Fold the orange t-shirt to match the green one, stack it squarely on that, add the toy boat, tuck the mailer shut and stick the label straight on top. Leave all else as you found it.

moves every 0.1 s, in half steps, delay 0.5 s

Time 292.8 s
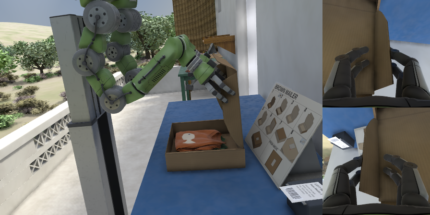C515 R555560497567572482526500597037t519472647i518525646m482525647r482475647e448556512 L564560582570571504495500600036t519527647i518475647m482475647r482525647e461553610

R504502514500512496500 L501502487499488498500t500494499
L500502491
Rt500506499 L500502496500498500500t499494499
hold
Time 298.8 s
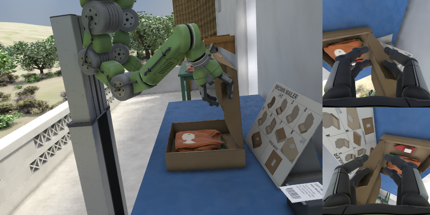C515 R546559486543586528410542509034t519475646i518525646m482525647r482475646e463543504 L558559595537586464590457491034t519524646i518475647m482475647r482525647e473551612

R499502513r500499500 L496502486
R499502513r500498501 L497502488497502499500
R500502511 L498502490
R500502509503498501500 L499500492
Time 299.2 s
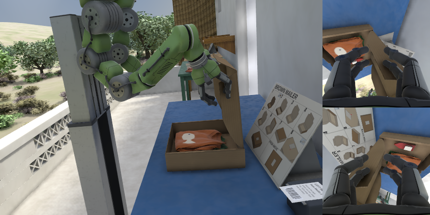C515 R545559489543586528410542510034t519475646i518525646m482525647r482476646e461544505 L557559592536586463590458490034t519524646i518475647m482475647r482525647e472551611

R499502507
L498502495
L498502496
hold
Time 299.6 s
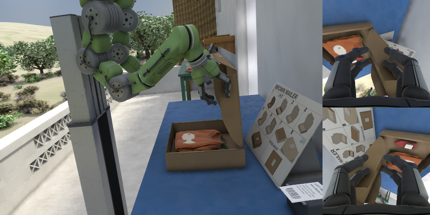C515 R546559491543585529410542510034t519475646i518525646m482525647r482476646e461545506 L556559589536585462590458491034t519524646i518475647m482475647r482525647e471551611

hold
hold
Re507514497 Le500498500
Rr500499500
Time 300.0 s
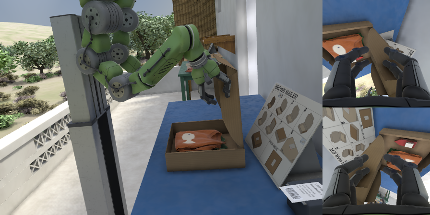C515 R546559493543585530410542510034t519475646i518525646m482525647r482475647e461545506 L556559588536585462590457491034t519524646i518475647m482475647r482525647e471551611

hold
R496502502 L496502500
R488504503 L487504499501500502500
R477506503499500503500 L477506502500500504500r500500499
R467510504500500504500 L468510501500502504500
